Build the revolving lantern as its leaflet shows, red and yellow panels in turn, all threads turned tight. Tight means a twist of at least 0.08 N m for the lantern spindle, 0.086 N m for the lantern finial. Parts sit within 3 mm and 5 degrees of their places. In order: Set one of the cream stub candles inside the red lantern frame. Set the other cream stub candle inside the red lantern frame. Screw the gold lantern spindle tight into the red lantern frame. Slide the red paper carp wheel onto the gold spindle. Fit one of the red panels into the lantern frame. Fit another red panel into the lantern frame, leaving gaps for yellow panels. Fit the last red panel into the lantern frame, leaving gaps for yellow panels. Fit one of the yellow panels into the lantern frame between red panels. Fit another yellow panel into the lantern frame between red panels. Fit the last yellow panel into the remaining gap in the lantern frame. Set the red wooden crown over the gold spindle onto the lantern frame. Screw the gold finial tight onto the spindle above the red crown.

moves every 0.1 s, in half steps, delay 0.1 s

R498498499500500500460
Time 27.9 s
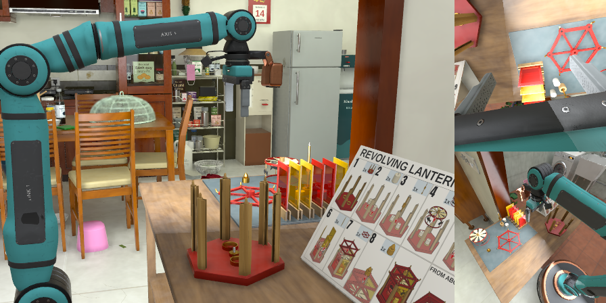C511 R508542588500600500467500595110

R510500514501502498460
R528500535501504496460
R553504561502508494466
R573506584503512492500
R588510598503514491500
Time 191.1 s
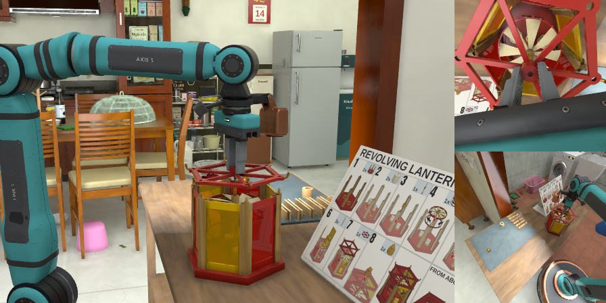C511 R506565515500600500443500582023

hold
hold
hold
hold
R497510500
R497522500
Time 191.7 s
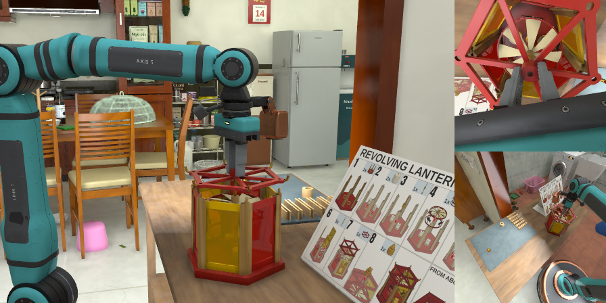C511 R506566515500600500443500582023

R497532500
R499534502
R499526502
hold
hold
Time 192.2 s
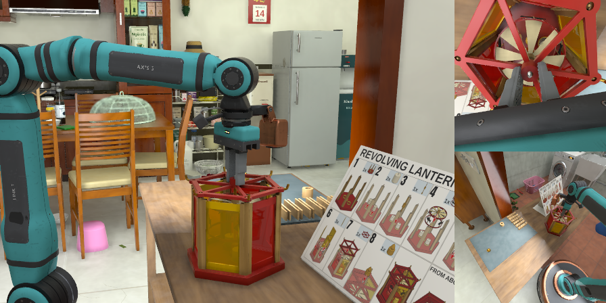C511 R506572515500600500443500582023

R497500500
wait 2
R497500500500500500525
hold
R497500500
hold
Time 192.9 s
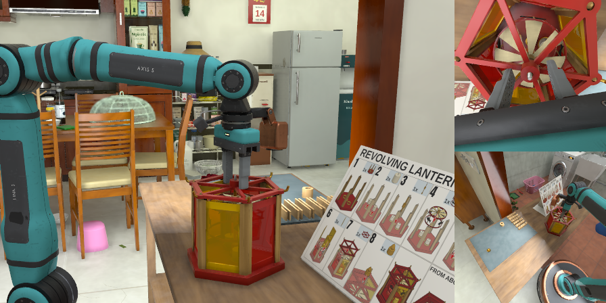C511 R506573515500600500443500582048

R497480500
R499446502
R499414522500498500500
R503396556500494500500
R505408597500484500500
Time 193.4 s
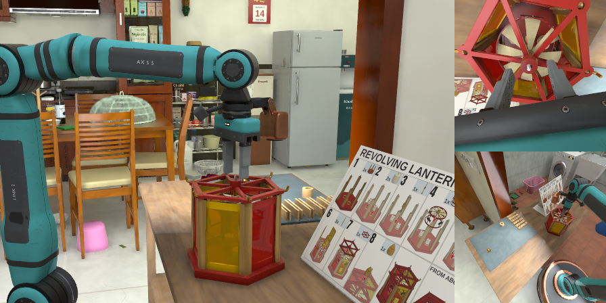C511 R506563518500600500442500582048

R508442633500468500500
R509480656500454500500
R511510668503446500500
R510526672503442500500
R511536673503440500500
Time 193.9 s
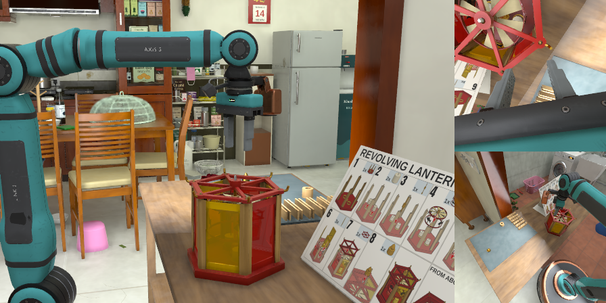C511 R509558545500600500422500563048

R511538673503440500500
R512540674502440499500
R511540673502440499500
R511540674502440499500
R511540673503440501500
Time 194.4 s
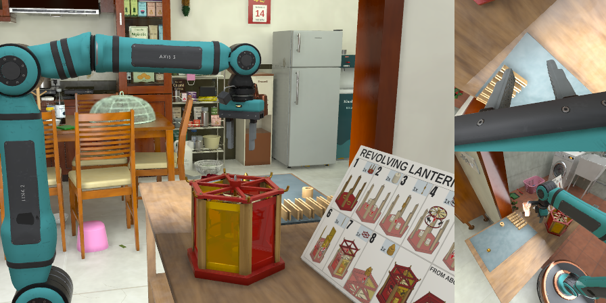C511 R511565578500600499404500528048

R513540675502440499500
R510540673502440500500
R511540674502438500500
R511540674502438500500
R511542673502440500500
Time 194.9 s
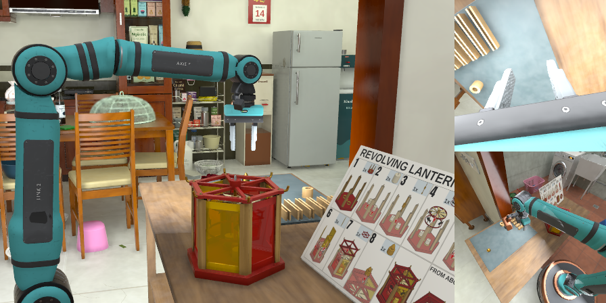C511 R514573611500600499401500488048

R513542673502440500500
R511542672502440500500
R513540672502440501500
R511542673502440501500
R512546672502440501500
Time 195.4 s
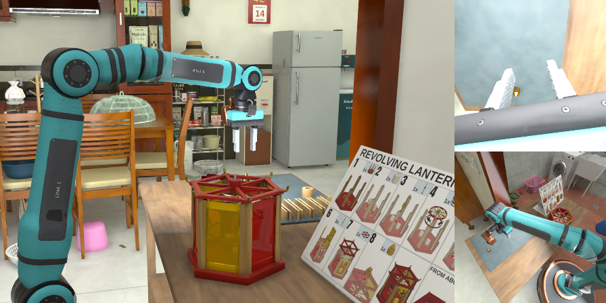C511 R517581644500600499413500451048

R512552668502438501500
R512566656503446499500
R510582640503458500500
R509592610503472500500
R505594575
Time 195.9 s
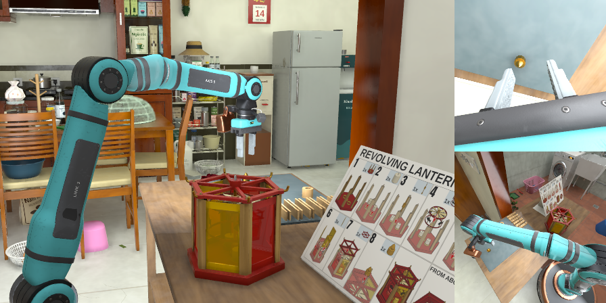C511 R519594673500600500434500425048

R503578543
R500550518
hold
hold
hold
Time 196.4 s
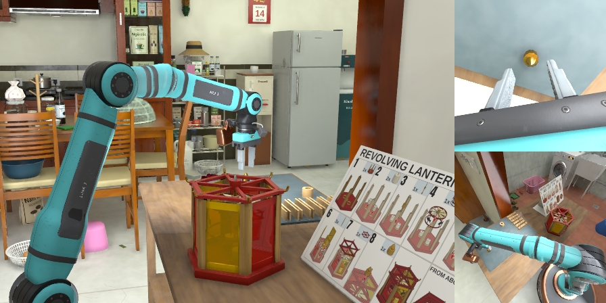C511 R519604679500600500436500423048

hold
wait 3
R501496494
hold
hold
hold
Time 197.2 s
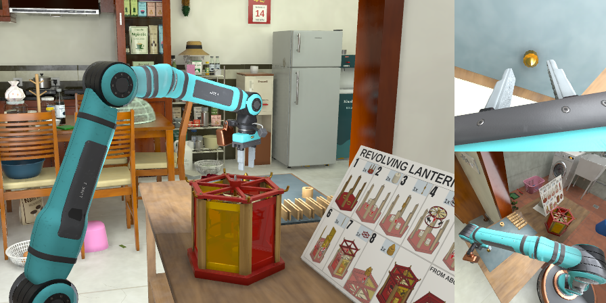C511 R520604679500600500436500423048

hold
R499524498
R499548498
R497566500
R497562500
R496544498
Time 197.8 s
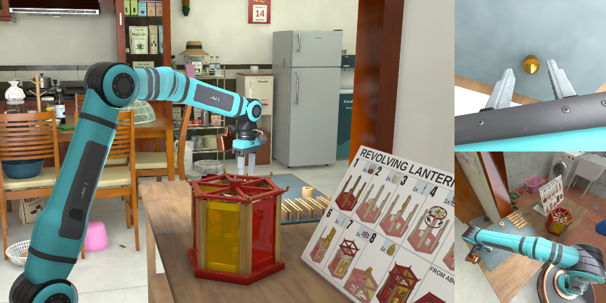C511 R520612679500600500436500423048

hold
hold
hold
hold
hold
R500498497500500500460
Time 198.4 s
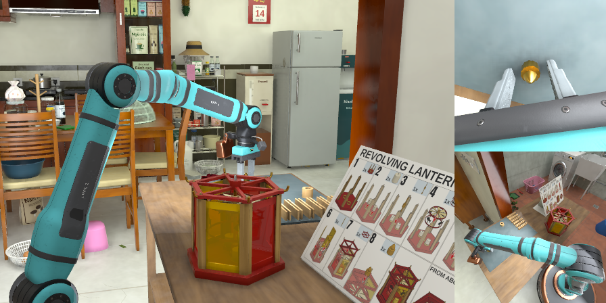C511 R519616679500600500436500423048

R500496497500500500460
R500496497500500500460
R499496498500500500475
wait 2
R499480496
R498448491
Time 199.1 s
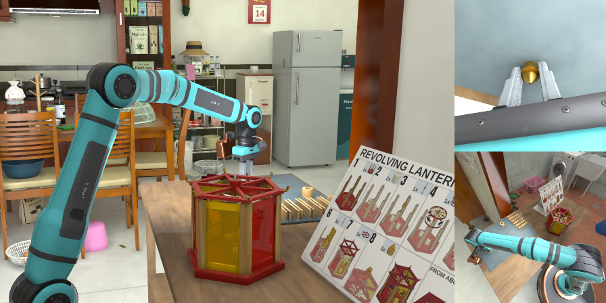C511 R519615679500600500436500423025

R497414471
R493390441
R492386405500498500500
R489398374500496500500
R487418355
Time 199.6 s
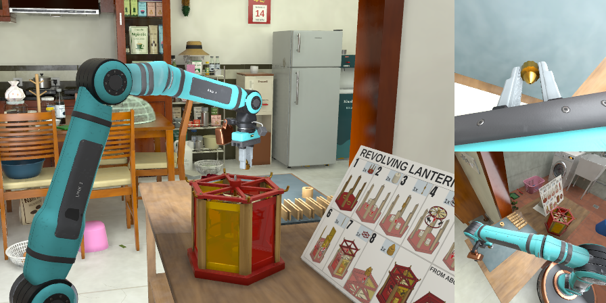C511 R519600670500600500436500423025

R485434342500496500500
R484446336500494500500
R485452333497494500500
R485456331497494500500
R486456330497494500500
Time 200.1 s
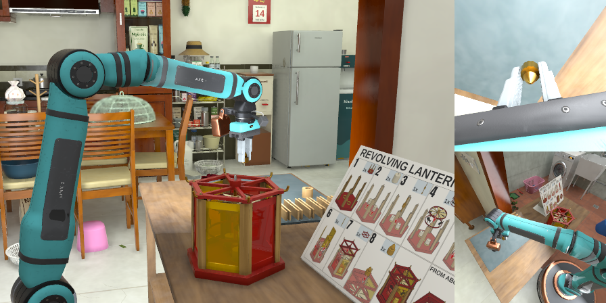C511 R516587637500600501440501420025

R485456331
R486456329500494500500
R485458330
R485458331500494500500
R484458332497494500500
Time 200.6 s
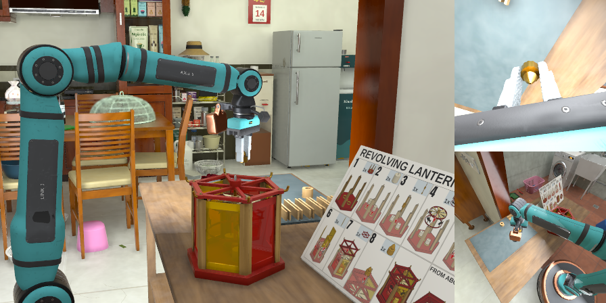C511 R513579605500600501443501418025

R484456331497494500500
R484456332497494499500
R485458330497494499500
R484458331497494499500
R486458331497494499500
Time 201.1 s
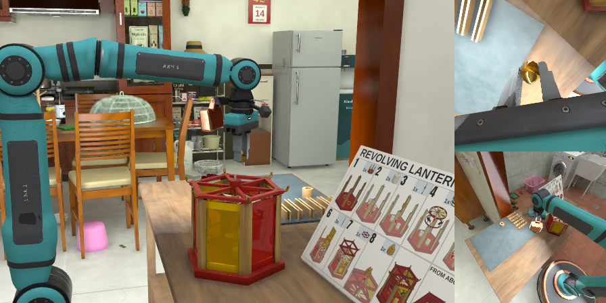C511 R511572573500600501446501416025

R486456332
R486456332498494501500
R484456332
R485458332498494501500
R486460334497494499500
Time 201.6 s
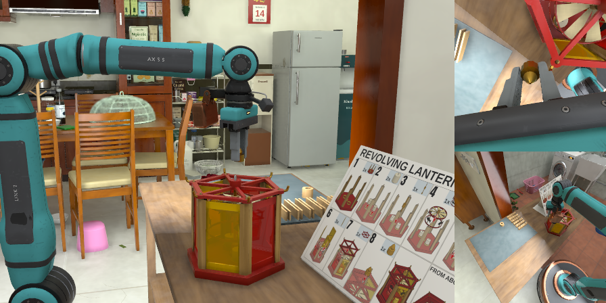C511 R508564541500600501450501414025

R485464340
R486482363497496499500
R490512396
R493528433
R497526465
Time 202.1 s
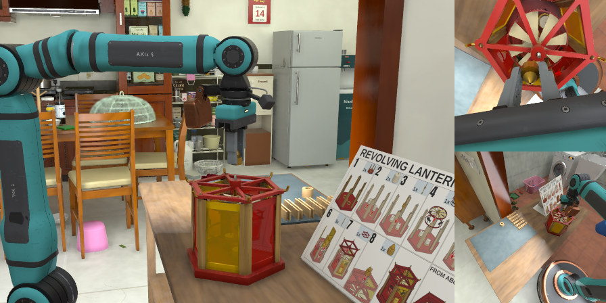C511 R506562517500600501452501412025

hold
hold
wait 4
R496498502
R497498504
hold
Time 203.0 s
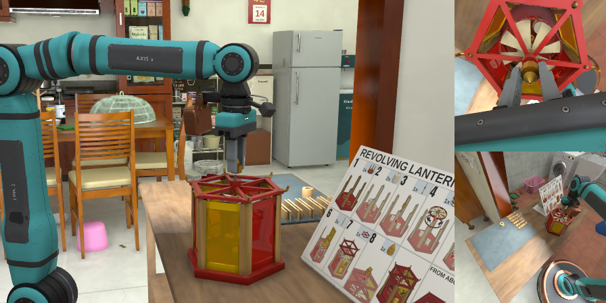C511 R506564515500600500452500412025

hold
hold
R496500500
R494504501
R494506501
R496506502
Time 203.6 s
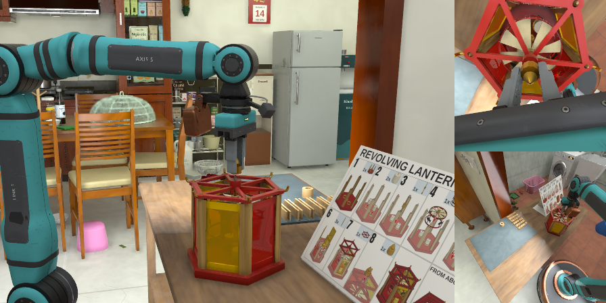C511 R506565515500600500452500412025

R498508501
R498510501
R498512501
R498512501
hold
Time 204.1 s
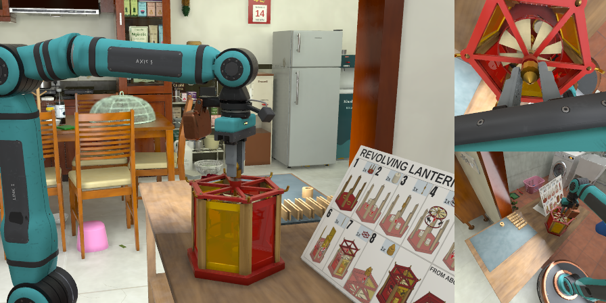C511 R506567515500600500452500412025

hold
R496500502
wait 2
R496500502500544500500
R496500502501590502500
R497500502501628502500
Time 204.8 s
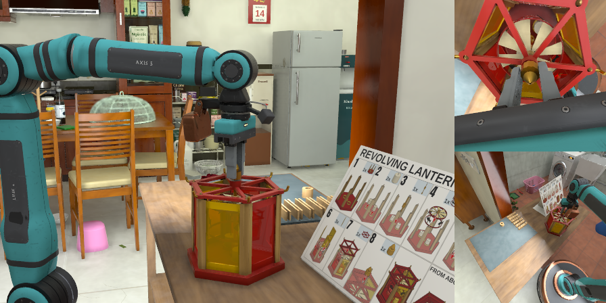C511 R506567515500600500449500414025

R497500502501644502500
R497500503500650500500
R496500502500652500500
R497500501500652500500
R498500502500652500500
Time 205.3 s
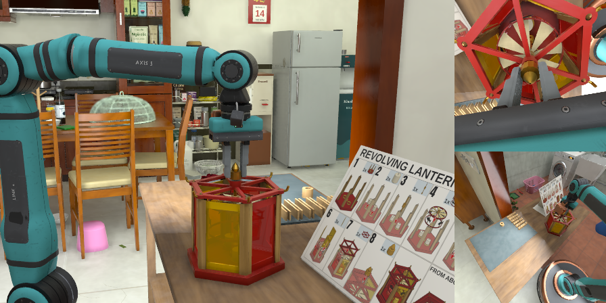C511 R506567515500600500400500497025

R498500502500654502500
R497500503501654502500
R496500502501654502500
R497500502500652500500
R496500502500652500500
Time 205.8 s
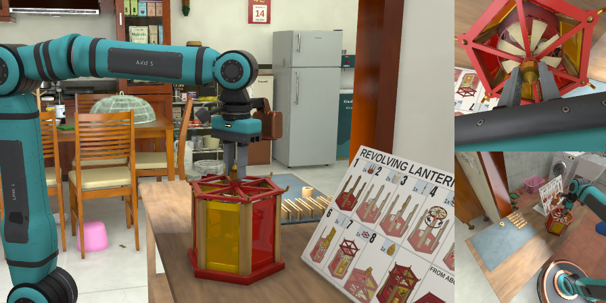C511 R506568515500600500436500577025

R496500503500652500500
R498500501500654500500
R498500502500654502500
R496500502500654502500
R497500503501652502500
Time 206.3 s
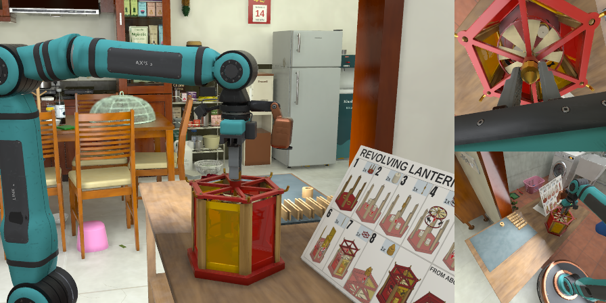C511 R506568515500600500541500591025

R497500502500652500500
R497500503498652501500
R496500502499654502500
R496500503499654502500
R497500503500654502500
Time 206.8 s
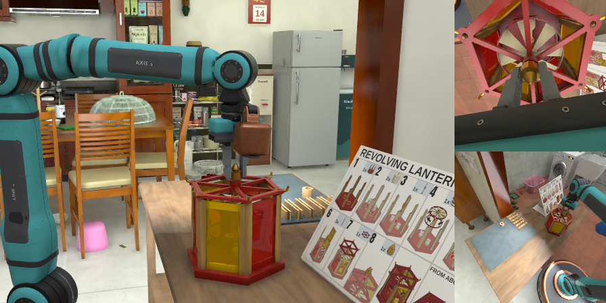C511 R506568515500600500599500514025

R498500502500652502500
R496500503500652502500
R497500503501652502500
R497500502501654502500
R497500503501654501500
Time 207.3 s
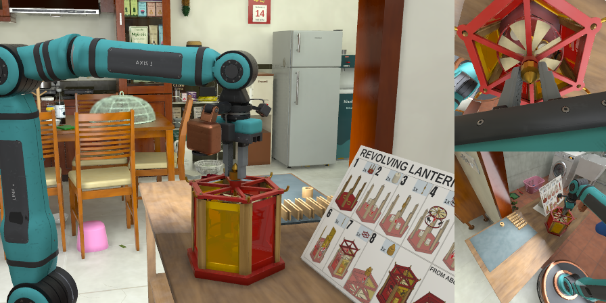C511 R506568515500600500565499424025

R498500503502632501500
R497500503502590501500
hold
hold
hold
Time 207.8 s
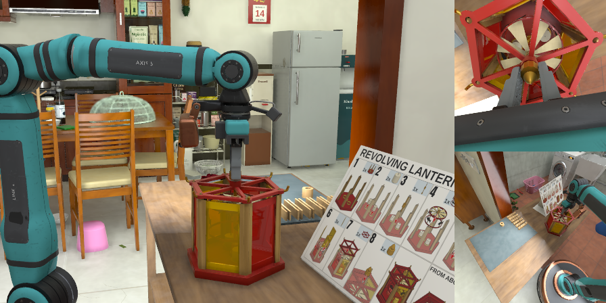C511 R506568515500600500504500400025

hold
hold
R498500502500502500510
hold
hold
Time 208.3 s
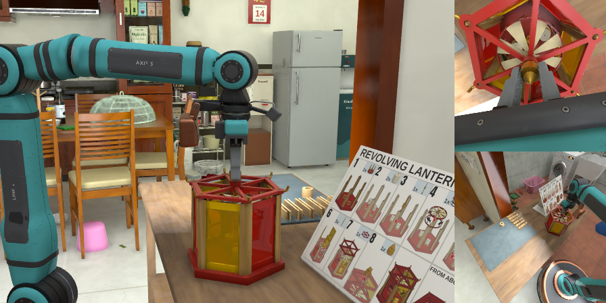C511 R506568515500600500500500400035

hold
R498496500502478500500
R498496502502436500500
R498496502500392500500
R496498502500362500500
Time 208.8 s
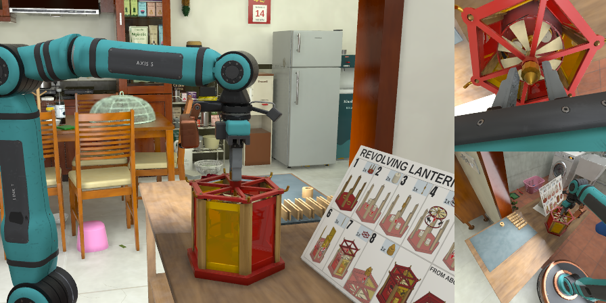C511 R506568515500600500517500401035

R496498501500350500500
R497498501501346498500
R497498500501344498500
R497498500500344497500
R497498499499344498500
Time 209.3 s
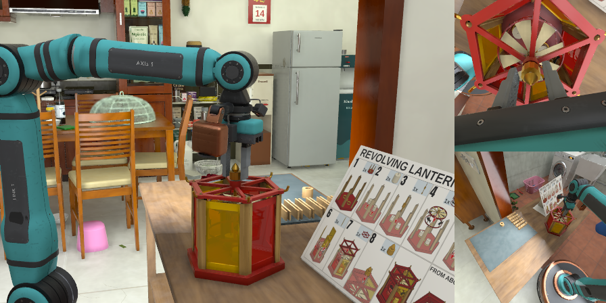C511 R506568515500600501592501460035

R498496501499344498500
R498496500500344498500
R498496502500344498500
R497498501501344498500
R497498501500344500500
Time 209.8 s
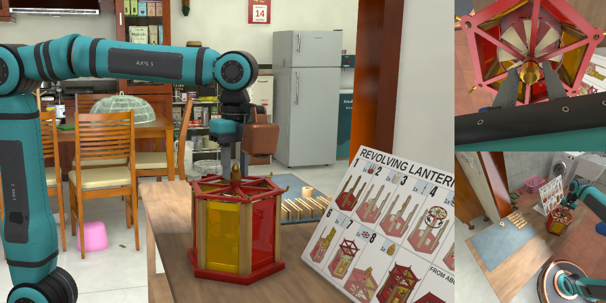C511 R506568515500600500574500567035

R497498500500344500500
R498498501500344500500
R498498501502344499500
R498498500502344498500
R498498500502344498500
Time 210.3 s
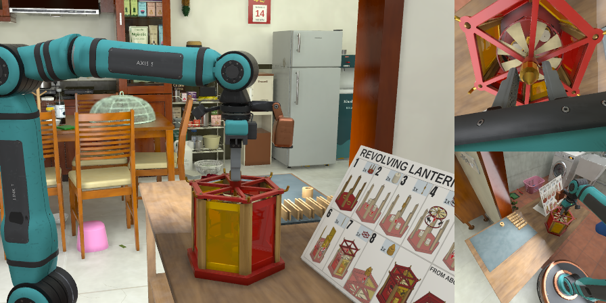C511 R506568515500600500480500598035

R498498502500344498500
R497498501500344500500
R497498500500344500500
R497496500500346500500
R498496501500346500500
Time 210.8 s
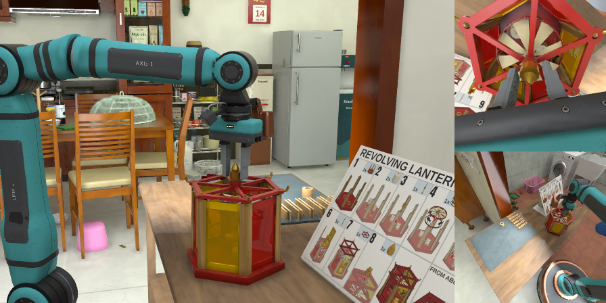C511 R506568515500600500405500532035

R498496501500344500500
R498498500500358500500
R498498500502398500500
hold
R497498501
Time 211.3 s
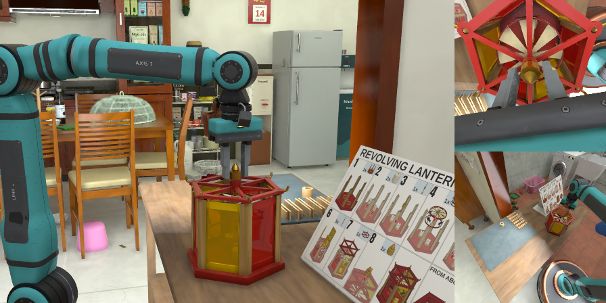C511 R506568515500600501412501452035

hold
hold
hold
R497498501500500500465
hold
hold
